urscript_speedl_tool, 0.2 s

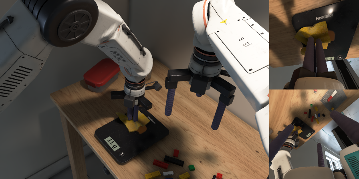R 165 493 486, 0 100 0, 62 0 -78, 116. L 20 737 681, 0 100 0, 62 0 -78, 9. Camera 775, 2 66 75, 100 -3 0

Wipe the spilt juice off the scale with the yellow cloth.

speedl(in_tool([0.000, 0.000, 0.000, 0.00, 0.00, 0.00]), a=5) # right
rq_move(0) # right
speedl(in_tool([-0.017, 0.025, 0.007, 0.00, 0.00, 0.00]), a=5) # left
rq_move(245) # left
